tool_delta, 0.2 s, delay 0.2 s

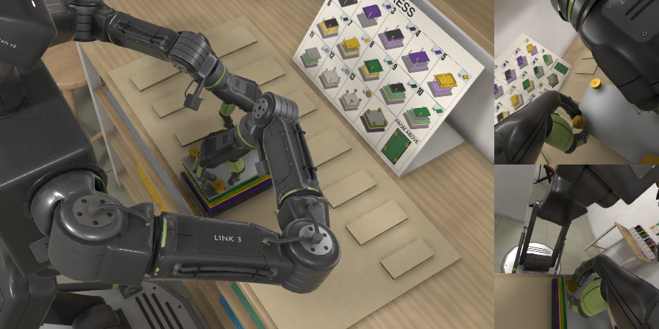R -59 1096 742, 0 100 0, -100 0 1, 27, tips 12 25 124, 22 72 126, 5 62 122, -10 41 59, -22 40 54. L -13 1101 885, 0 100 -1, -99 0 10, 31, tips 19 -24 124, 22 -70 125, 6 -70 125, -10 -42 59, -22 -41 53. Base. Camera 1191, 0 81 58, 100 0 0

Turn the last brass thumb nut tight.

R505500503500500487504t502499501i502498500m501508504r500500504l500500504 L502499499501499489499t497500500i501500500m500501500r500501506l500501505 B500500500
